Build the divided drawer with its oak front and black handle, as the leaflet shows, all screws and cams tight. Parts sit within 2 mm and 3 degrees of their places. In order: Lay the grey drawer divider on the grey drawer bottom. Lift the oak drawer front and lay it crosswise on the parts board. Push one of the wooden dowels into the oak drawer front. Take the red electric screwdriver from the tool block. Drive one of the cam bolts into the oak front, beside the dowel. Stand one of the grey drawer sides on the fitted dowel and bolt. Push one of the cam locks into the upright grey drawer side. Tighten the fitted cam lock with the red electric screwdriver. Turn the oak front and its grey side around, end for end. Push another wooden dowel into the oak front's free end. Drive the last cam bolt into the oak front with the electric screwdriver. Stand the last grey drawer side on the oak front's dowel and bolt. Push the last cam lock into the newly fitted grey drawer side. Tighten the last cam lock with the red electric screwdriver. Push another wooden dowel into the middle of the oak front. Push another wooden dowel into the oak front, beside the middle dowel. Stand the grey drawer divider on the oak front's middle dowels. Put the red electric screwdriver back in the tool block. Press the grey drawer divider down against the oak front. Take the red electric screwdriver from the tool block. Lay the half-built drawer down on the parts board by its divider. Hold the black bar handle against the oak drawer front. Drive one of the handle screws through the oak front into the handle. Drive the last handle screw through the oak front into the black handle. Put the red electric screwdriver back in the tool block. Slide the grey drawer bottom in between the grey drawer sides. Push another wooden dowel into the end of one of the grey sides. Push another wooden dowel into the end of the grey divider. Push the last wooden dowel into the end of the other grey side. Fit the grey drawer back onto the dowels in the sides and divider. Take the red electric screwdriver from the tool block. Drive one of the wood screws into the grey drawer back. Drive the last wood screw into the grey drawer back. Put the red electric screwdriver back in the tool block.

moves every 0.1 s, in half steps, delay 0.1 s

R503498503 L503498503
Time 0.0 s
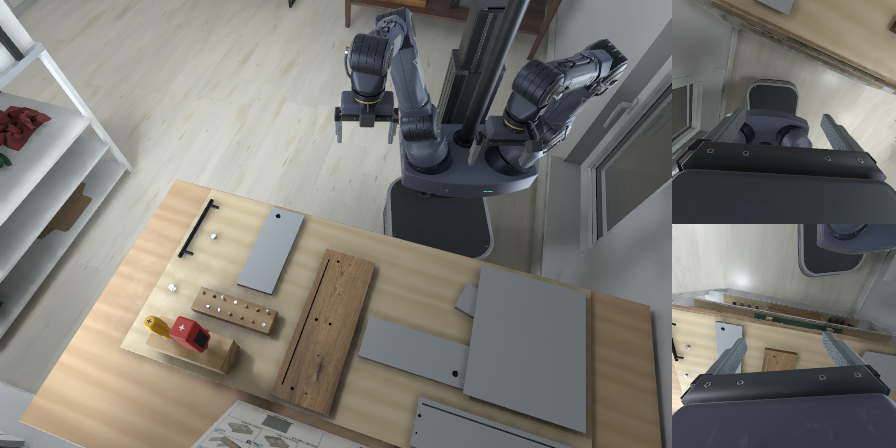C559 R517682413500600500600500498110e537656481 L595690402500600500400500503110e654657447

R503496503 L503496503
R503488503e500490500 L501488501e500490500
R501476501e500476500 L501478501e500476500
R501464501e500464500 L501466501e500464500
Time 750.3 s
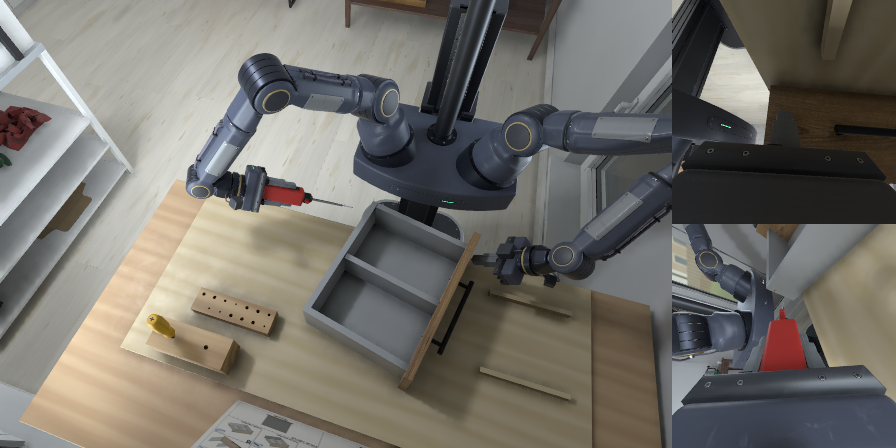C559 R471720400592538508472580447042e466637410 L587733358441572535449500414000e667636370

R520516544520524480500
R520518544521526479500
R517516542521526479500
R515516540520524478500e466538520
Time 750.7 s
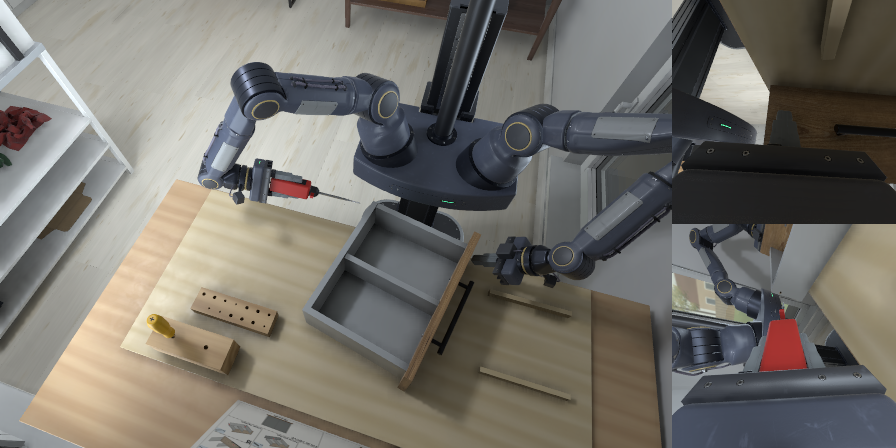C559 R475724409597523495477591465042e460643412 L587733358441572535449500414000e667636370

R514514539519524479500e462534533
R513514536520524480500e461532543
R512514535521526479500e463532545
R509514532521526479500e465534549
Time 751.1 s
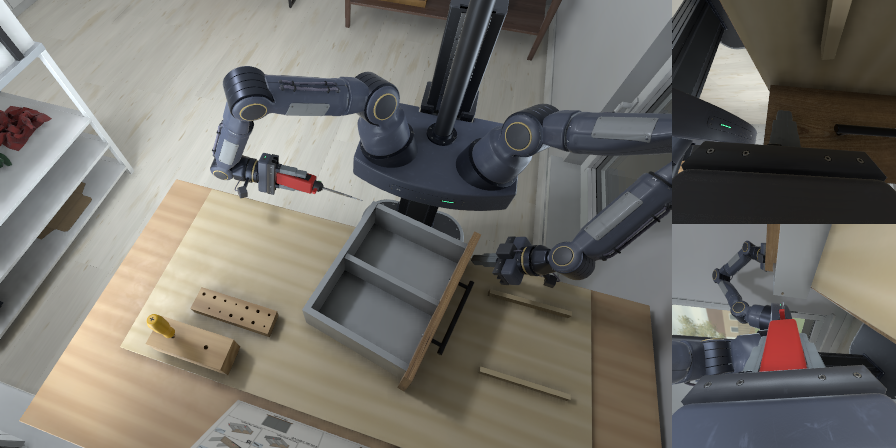C559 R478728416597509480487597482042e452650418 L587733358441572535449500414000e667636370

R509512526519524479500e468530551
R511510521516522482500e474524547
R518506510512516487500e484514534
R523502502509510492500e493504520
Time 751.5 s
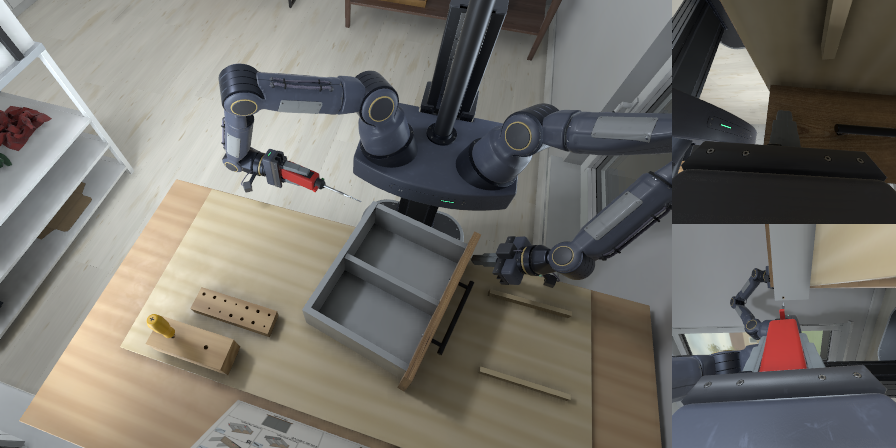C559 R480730421593499464499600495042e446656428 L587733358441572535449500414000e667636370

R529498491e500496506
R530498487
R522498490
hold
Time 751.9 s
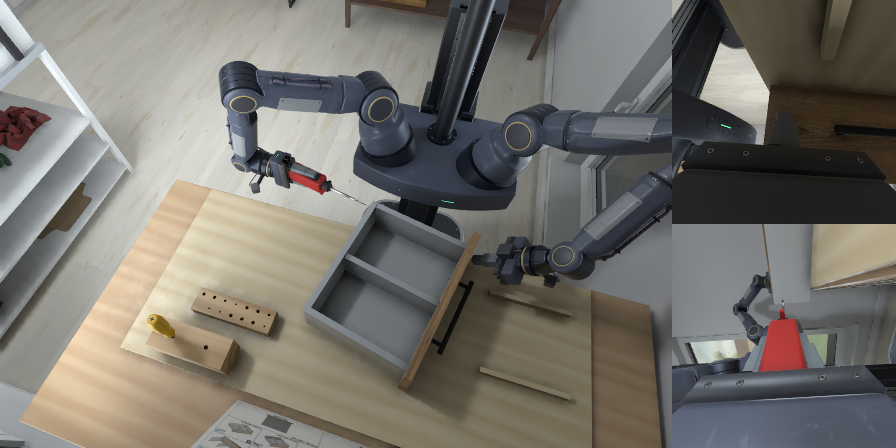C559 R485731419592498461502600498042e446656430 L587733358441572535449500414000e667636370

hold
hold
R501496501
hold
L503500500
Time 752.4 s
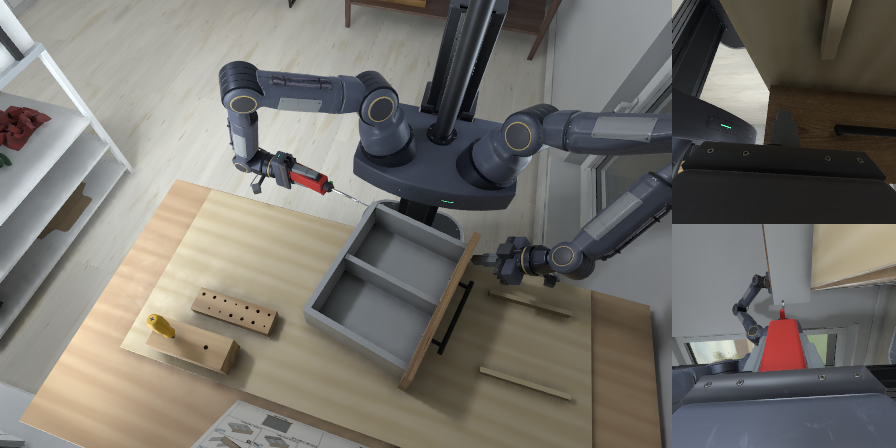C559 R486731419592498461501600498042e446656430 L587733358441572535449500414000e667636370

R501498501499500499500
hold
hold
hold
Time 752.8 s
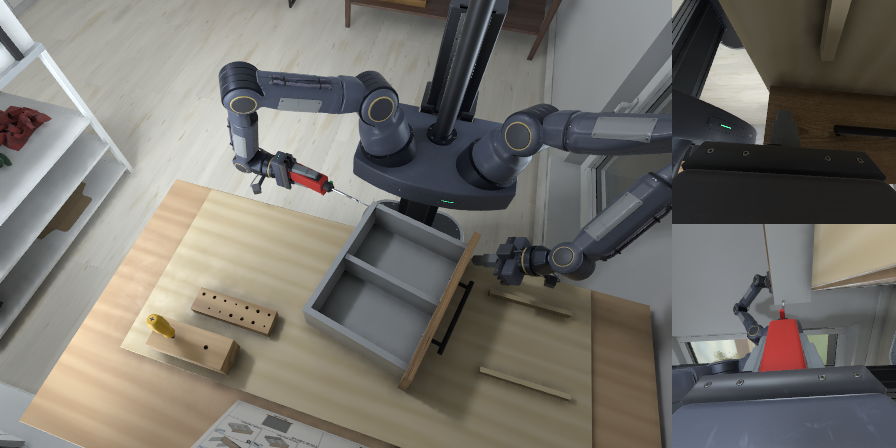C559 R486731419592497461502600498042e446656430 L587734357441572535449500414000e667636370

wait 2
R504498498 L497500503
R505500497 L495500506
R505500497
L500498503
hold
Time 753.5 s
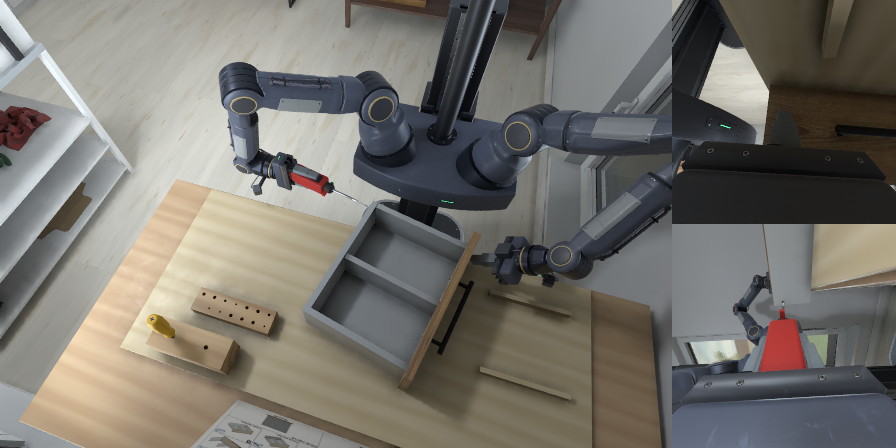C559 R486731418592497461502600498042e446657430 L586734358441572535449500414000e667636369

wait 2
R504496501
R506496500
R506498500
R507498498
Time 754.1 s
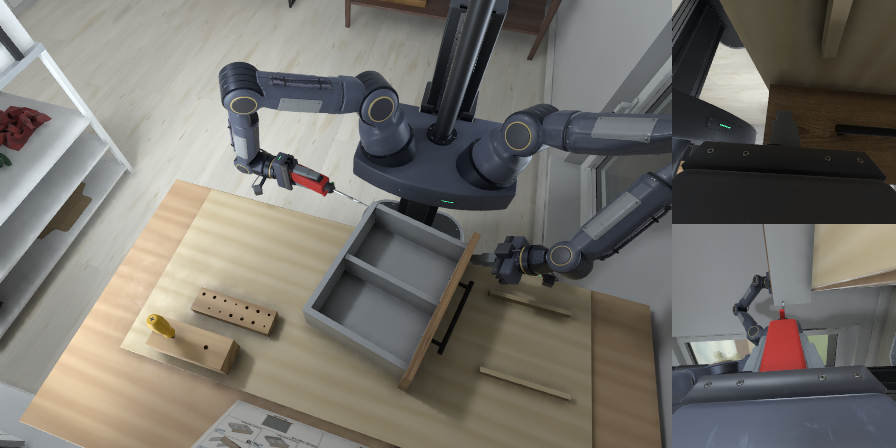C559 R487731418592497461502600498042e446656429 L586734358441572535449500414000e667636369

R508498500
R506498500
hold
R501498501
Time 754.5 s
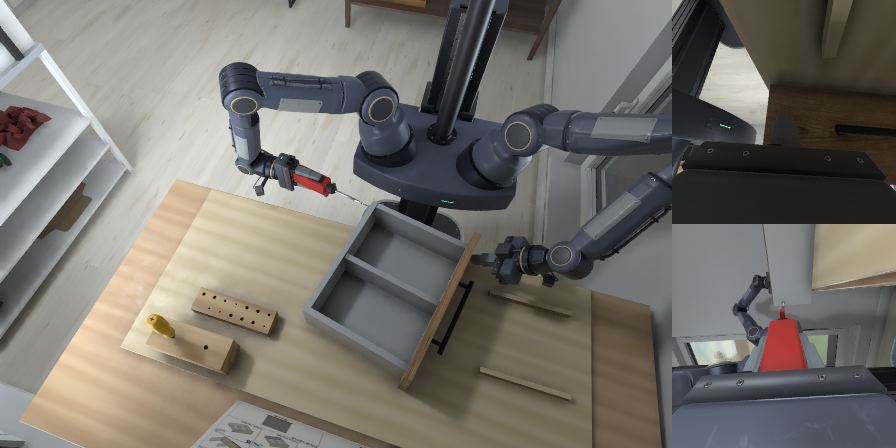C559 R488731417592497461502600498042e446656429 L586734358441572535449500414000e667636369

hold
R503498500
R510498498
R517496493
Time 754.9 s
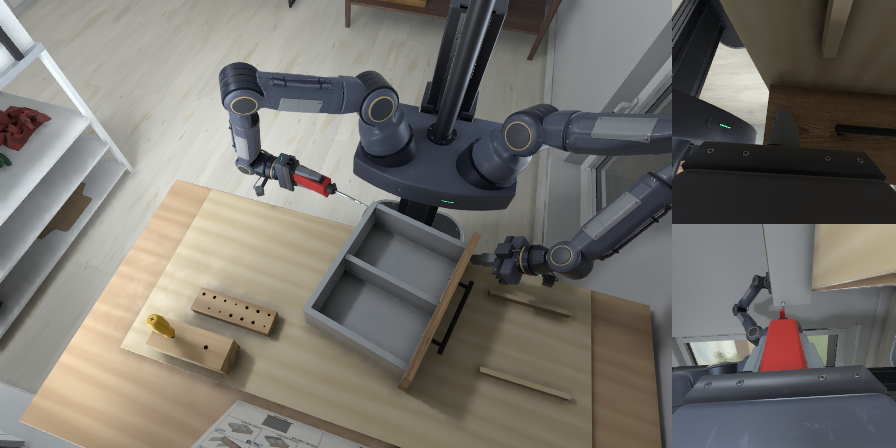C559 R488731417592497461502600498042e446656429 L586734358441572535449500414000e667636369

R512496495
hold
R501498501
hold
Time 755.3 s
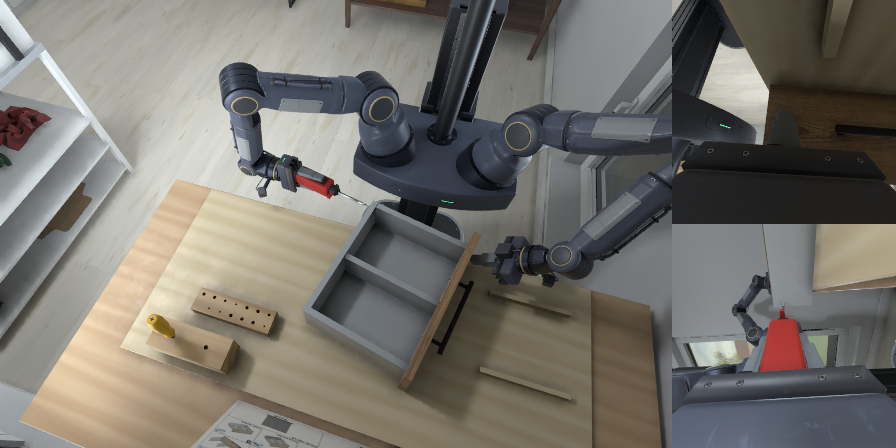C559 R490731416592497461502600498042e446656428 L586734358441572535449500414000e667636369

hold
R504498501 L500500503
R506498500 L496500504
R507498498
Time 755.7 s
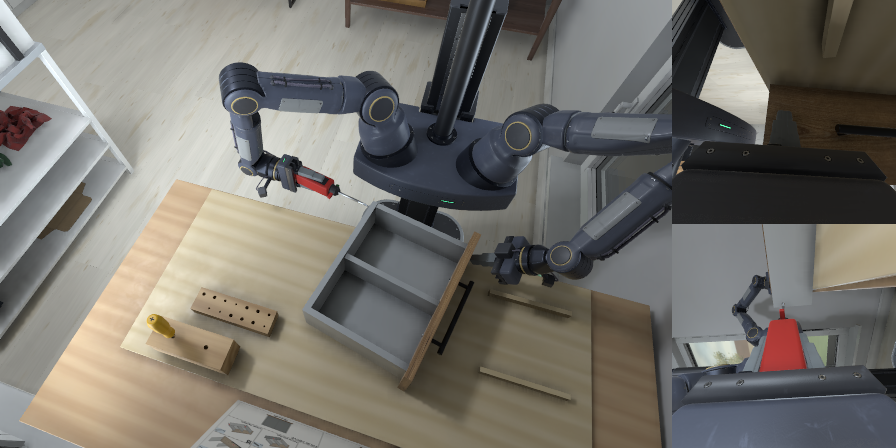C559 R490731416592497461502600498042e446656428 L586734358441572535449500414000e667636369

R507498498 L496498504
R507498498 L496498504
R507498498 L495498506
hold
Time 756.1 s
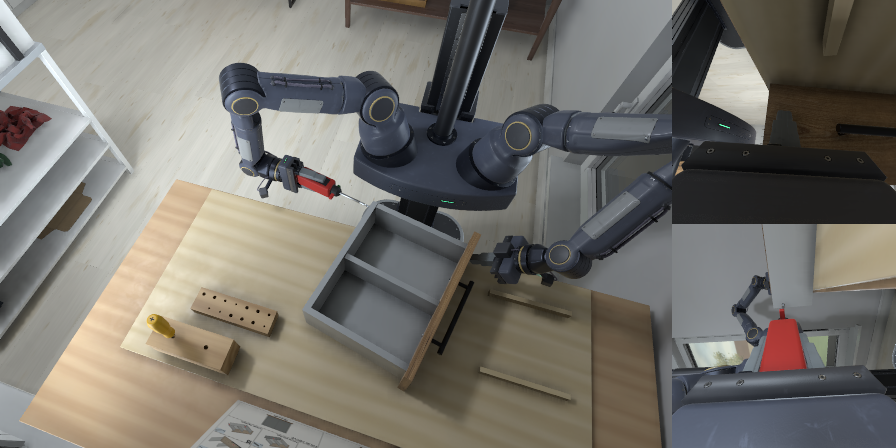C559 R491731415592497461502600498042e447656428 L586734358441573535449500414000e666636369

hold
R512496495 L491500508
R518496492 L488500511
R523496489 L485500514
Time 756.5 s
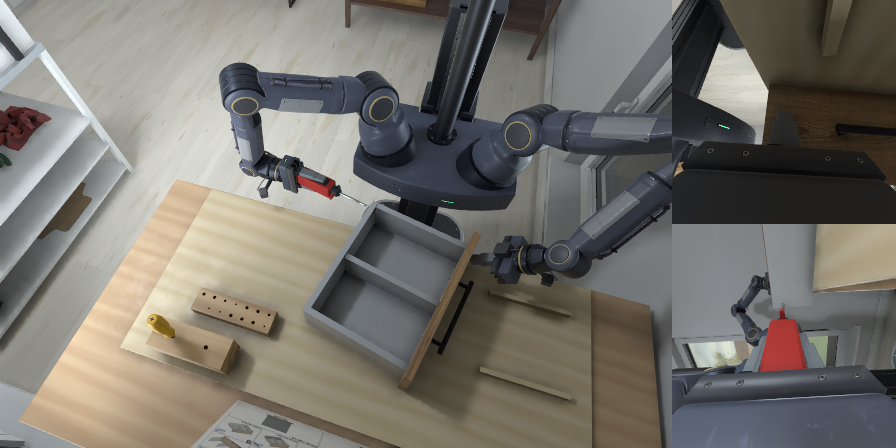C559 R491731415592498461501600498042e447656428 L586734358441573534449500414000e666636369

R530496487 L483500517
hold
hold
hold
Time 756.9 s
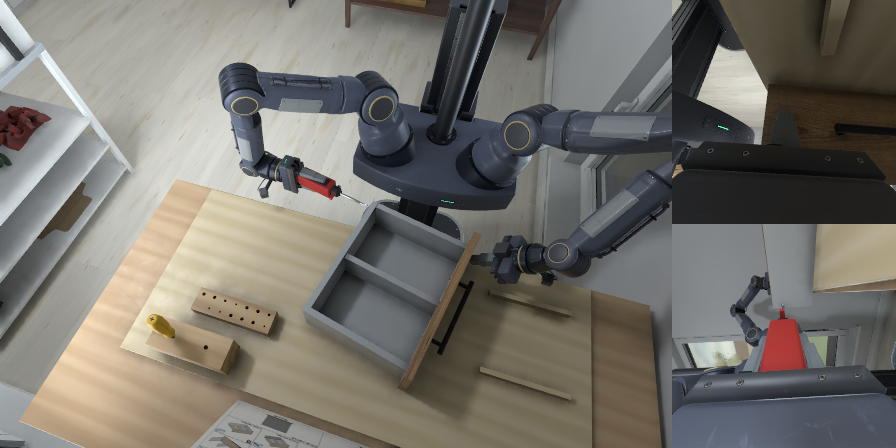C559 R491731415592498461501600497042e447655428 L586734358442574534450500414000e666635370

hold
hold
R528496487
R528496487
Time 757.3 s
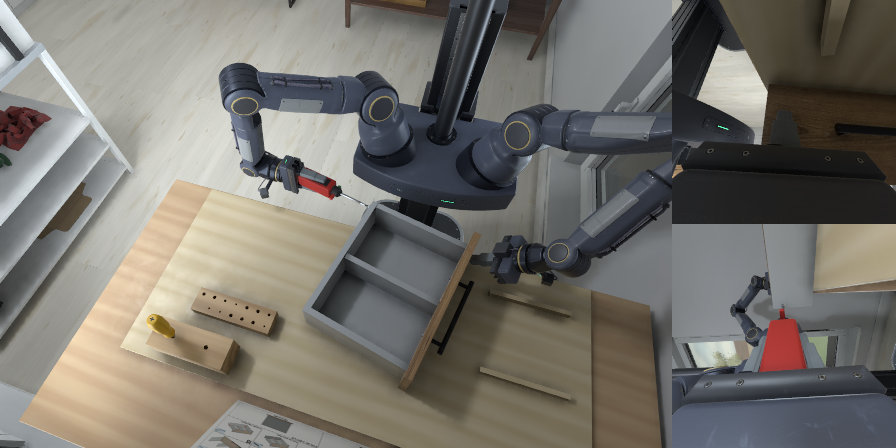C559 R491731415592497461502600497042e447655428 L586734358442574533450500414000e666635370

hold
hold
hold
hold
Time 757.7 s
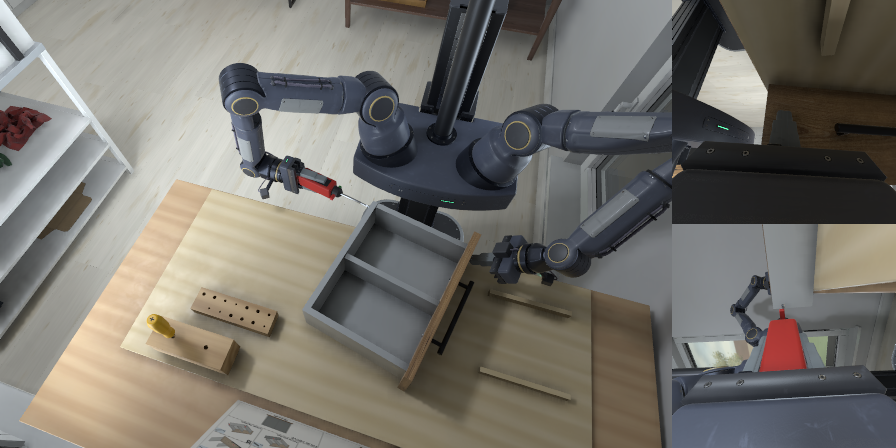C559 R492731415592497461502600497042e447655427 L586734358442574533450500414000e666635370

hold
R526496489
R526496489
R526496489
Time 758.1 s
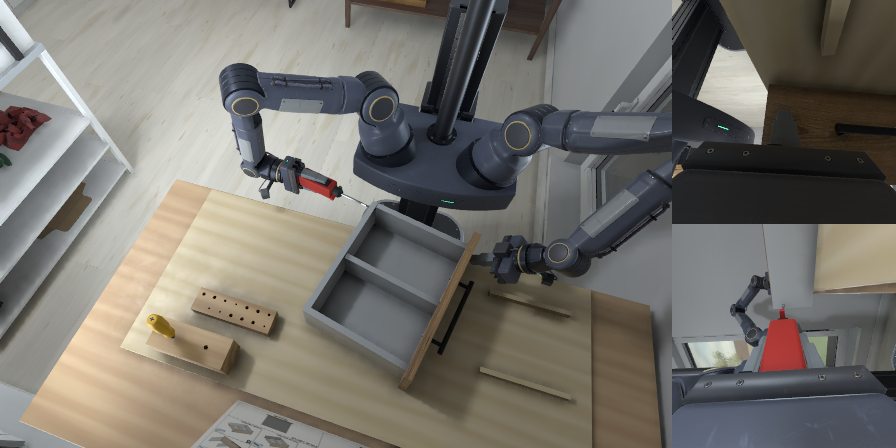C559 R492731415592497461502600497042e447655427 L586734358442574534450500414000e666635369

R528496487
hold
hold
R528496490
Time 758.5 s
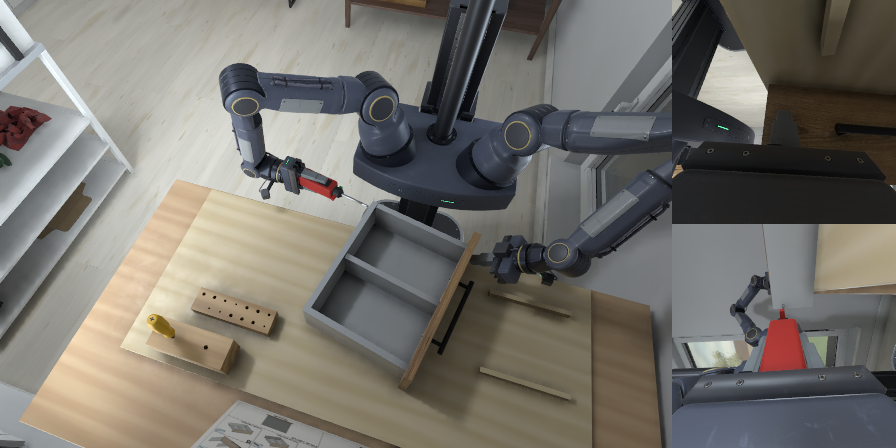C559 R492731414592497461501600497042e447655427 L586734358442574534450500414000e666635370

hold
R526496489
hold
hold
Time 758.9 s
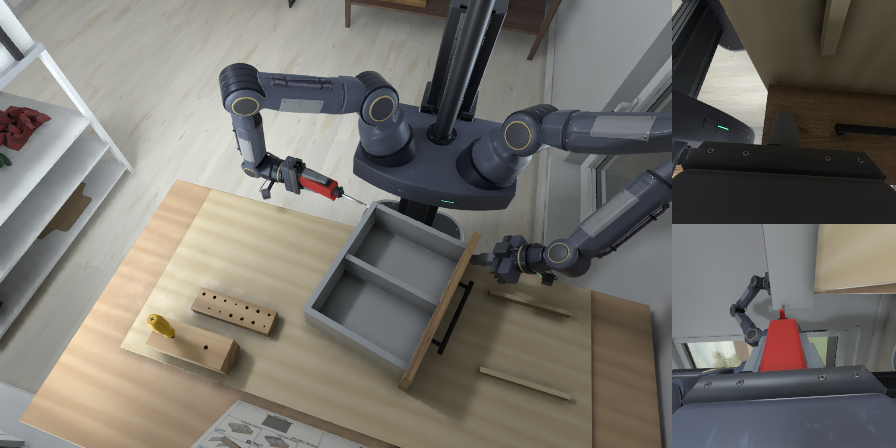C559 R493731414592498461501600497042e447655427 L586734358442574533450500414000e666635370

R525496490
R525496490
R525496490
hold
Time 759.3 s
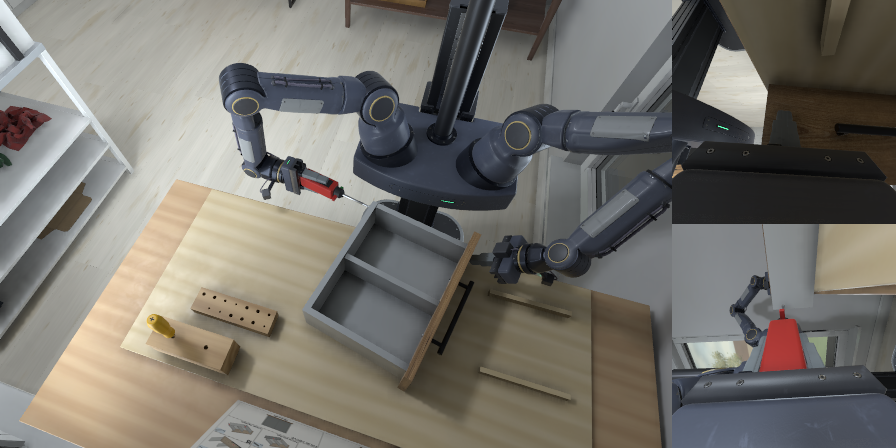C559 R493731414592498461501600497042e447655427 L586734358442574534450500414000e666635370

R525496490
hold
hold
hold
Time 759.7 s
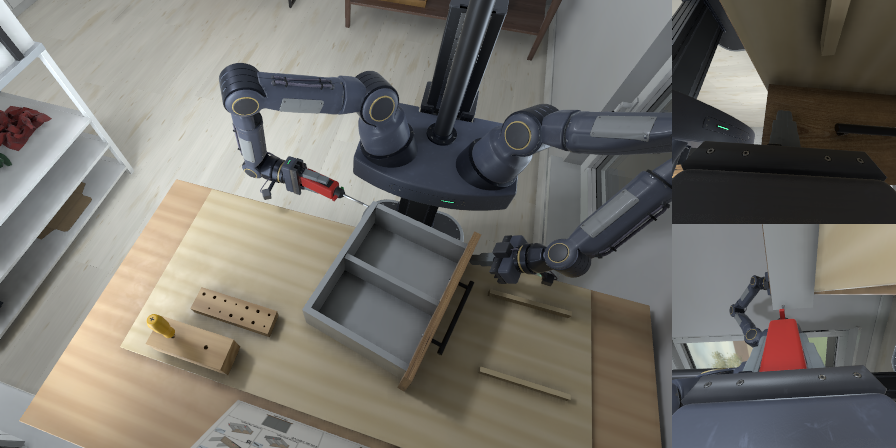C559 R493731414592498461501600497042e447655427 L586734358442574534450500414000e666635370

hold
hold
R525496490
R526496489
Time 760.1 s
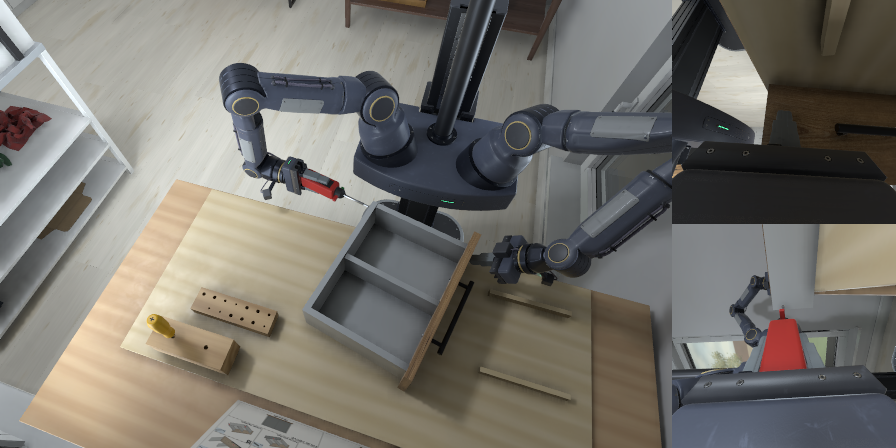C559 R494731414592498461501600497042e447655427 L586734358442574534450500414000e666635369

R528496487
R530496487
hold
hold
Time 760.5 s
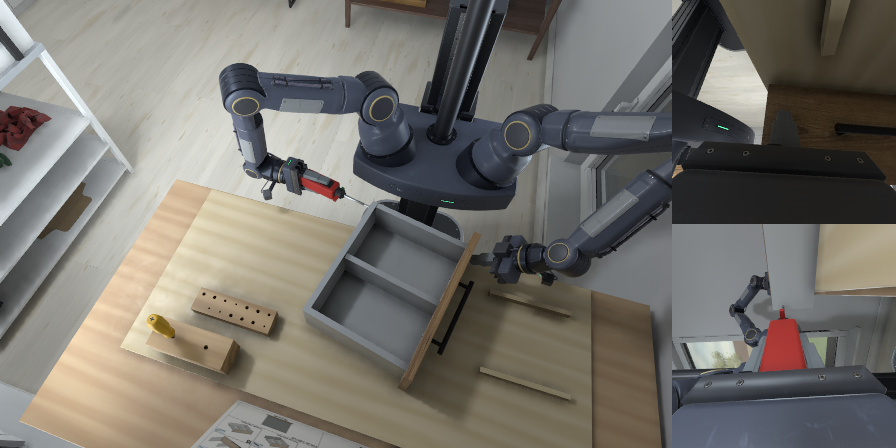C559 R494731414592498461501600496042e447655427 L586734358442574533450500414000e666635370

hold
hold
hold
hold
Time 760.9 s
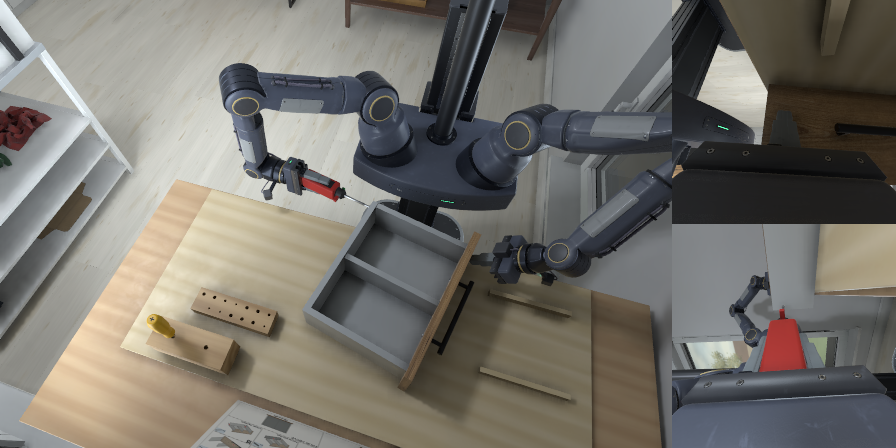C559 R494731413592498461501600496042e447655427 L586734358442574533450500414000e666635370

hold
R528496487
hold
hold
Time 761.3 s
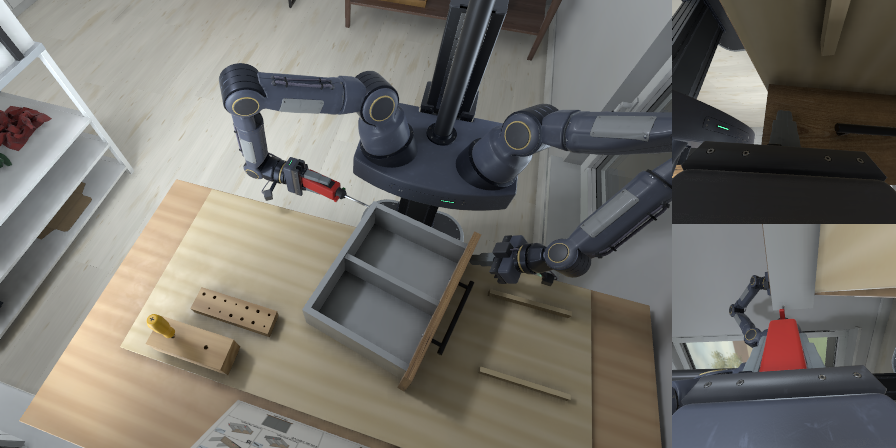C559 R495731413592498461501600496042e447655426 L586734358442574533450500414000e666635370

hold
hold
R528496490
hold
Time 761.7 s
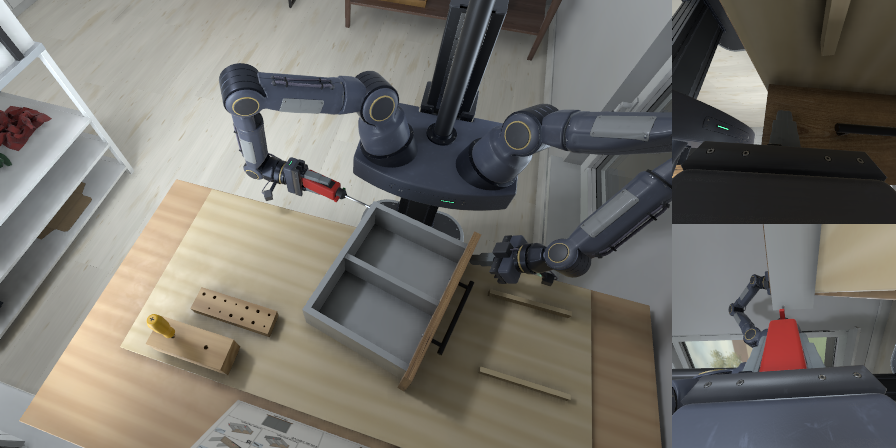C559 R495731413592498462501600495042e447655426 L586734358442574533450500414000e666635370

R529496488
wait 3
R530496487
hold
hold
R501498501500500500500 L501500501500500500500
hold
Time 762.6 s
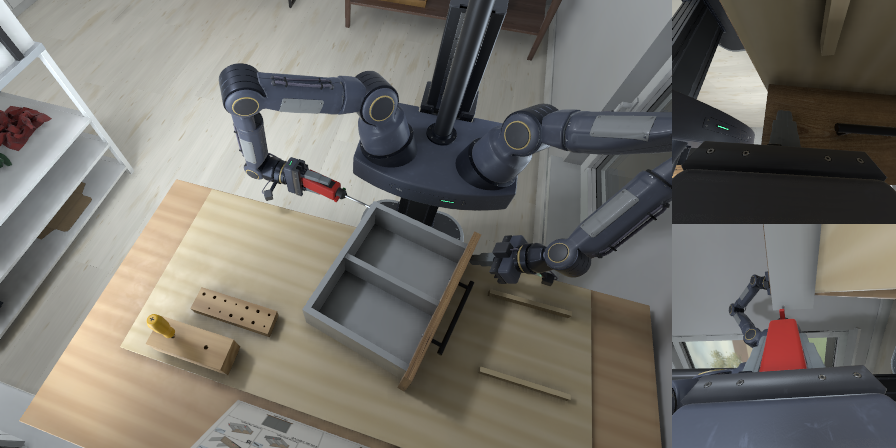C559 R495731413592497462501600495042e447655426 L586734358442574534450500414000e666635370

hold
hold
hold
hold
hold
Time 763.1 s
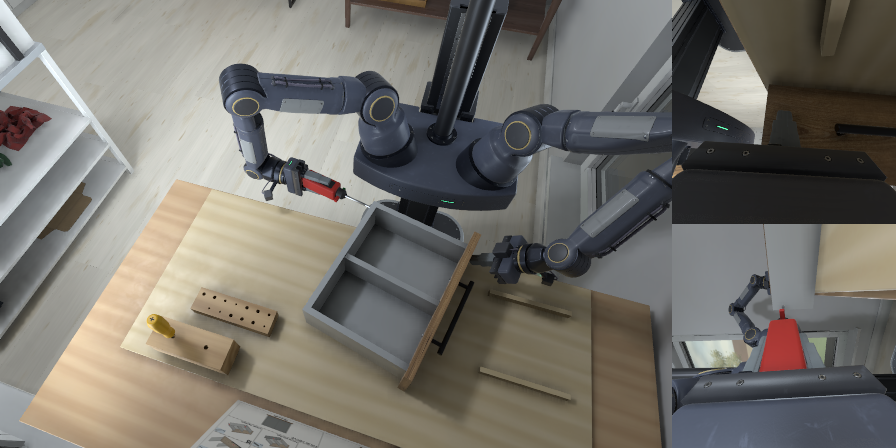C559 R495731413592497462501600495042e447655427 L586734358442574533450500414000e665635369

R506498500 L500498503
R510498498 L497498503
R512496495 L495500506
R515496495 L493500507
R518496492 L491500510
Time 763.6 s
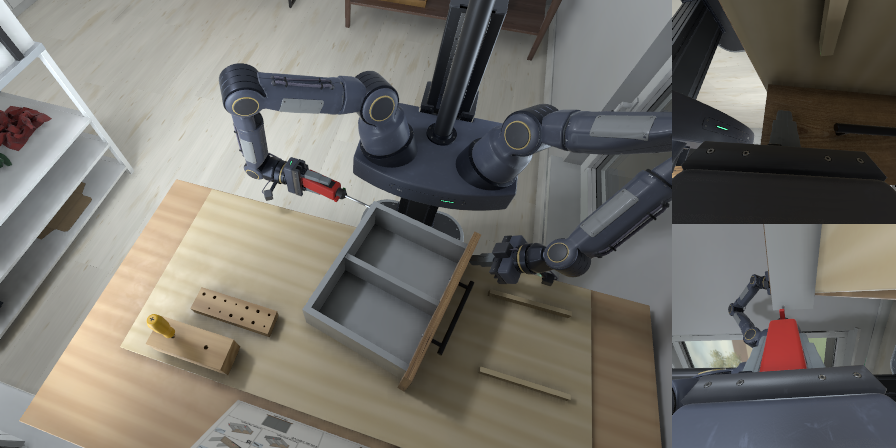C559 R495731413592498462500600495042e447655427 L586734358442575533450500413000e665634370

R521498492 L488500511
R523496489 L487500512
R526496489 L485500514
L484500515
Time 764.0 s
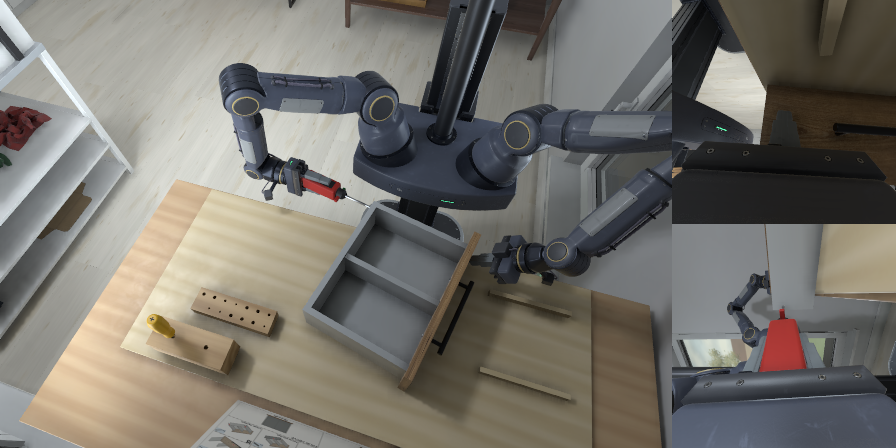C559 R495731413592498462500600493042e447655427 L585734357443575532450499413000e665634370

R528496487
hold
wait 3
R529496488
hold
